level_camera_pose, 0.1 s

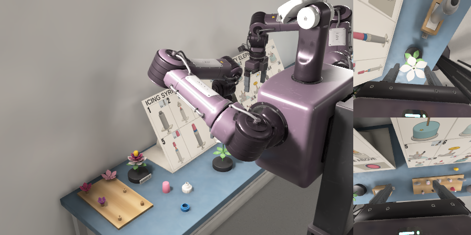R 319 725 1523, 0 100 0, 70 0 72, 110. L 145 789 1208, 0 100 0, 90 0 -44, 67. Base. Camera 922, -2 50 87, 100 3 0
R580681631500600500570500572110 L536697552500600500590500456067 B500500500

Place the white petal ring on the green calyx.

L536698552500600500590500456063
